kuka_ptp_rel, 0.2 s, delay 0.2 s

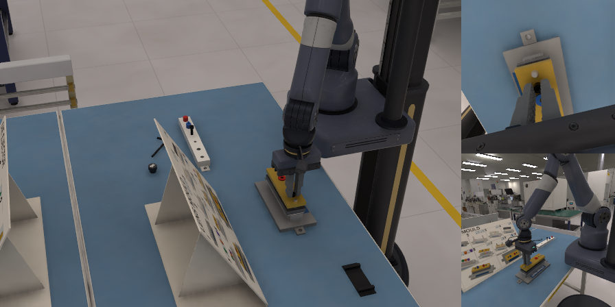R joints -54 41 102 0 37 142, 297 322 886, 1 1 -100, 100 3 1, 11. Torso joints 543. Base. Camera 830 1493 1910, -24 -78 -58, -96 29 1

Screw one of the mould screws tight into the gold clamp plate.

PTP_REL {A1 -0.10, A2 0.02, A3 -0.03, A4 0.10, A5 -0.03, A6 3.55}
GRIP(0.0)
